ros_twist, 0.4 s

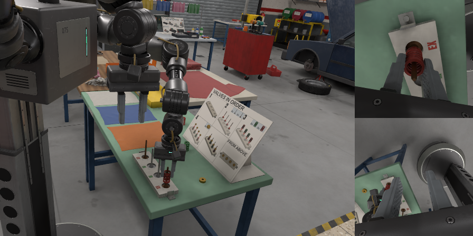R 419 -291 412, 0 0 -100, -87 -50 0, 36. L 484 -13 74, 0 0 -100, -99 -16 0, 25. Base. Camera 593 -883 697, -10 91 -41, 98 16 11

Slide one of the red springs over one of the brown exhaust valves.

right_twist: {linear: {x: 0.000, y: 0.000, z: 0.000}, angular: {x: 0.00, y: 0.00, z: 0.00}}
right_gripper: {position: 0.036}
left_twist: {linear: {x: 0.000, y: 0.000, z: -0.026}, angular: {x: 0.00, y: 0.00, z: 0.00}}
left_gripper: {position: 0.000}
cmd_vel: {linear: {x: 0.000, y: 0.000}, angular: {z: 0.000}}
